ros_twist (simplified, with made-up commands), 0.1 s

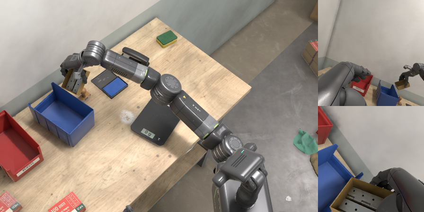R 641 -541 214, -4 -4 -100, 91 -42 -2, 71, tips 15 2 125, 21 89 126, 4 88 126, -12 88 121, -28 86 109. L 361 79 381, 5 -91 -40, -93 10 -35, 96, tips 15 12 123, 21 -106 124, 4 -106 125, -13 -107 122, -28 -104 102. Camera 416 430 1494, -8 -55 -83, -100 3 7

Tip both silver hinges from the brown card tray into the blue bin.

right_twist: {linear: {x: 0.006, y: 0.008, z: -0.002}, angular: {x: 0.00, y: 0.00, z: 0.00}}
right_gripper: {position: 0.057}
right_thumb: {thumb_x: 0.000, thumb_y: 0.000, thumb_z: 0.000}
right_index: {index_x: 0.000, index_y: 0.000, index_z: 0.000}
right_middle: {middle_x: 0.000, middle_y: 0.000, middle_z: 0.000}
right_ring: {ring_x: 0.000, ring_y: 0.000, ring_z: 0.000}
right_little: {little_x: 0.000, little_y: 0.000, little_z: 0.000}
left_twist: {linear: {x: 0.000, y: 0.000, z: 0.000}, angular: {x: 0.00, y: 0.00, z: 0.00}}
left_gripper: {position: 0.096}
left_thumb: {thumb_x: 0.000, thumb_y: 0.000, thumb_z: 0.000}
left_index: {index_x: 0.000, index_y: 0.000, index_z: 0.000}
left_middle: {middle_x: 0.000, middle_y: 0.000, middle_z: 0.000}
left_ring: {ring_x: 0.000, ring_y: 0.000, ring_z: 0.000}
left_little: {little_x: 0.000, little_y: 0.000, little_z: 0.000}
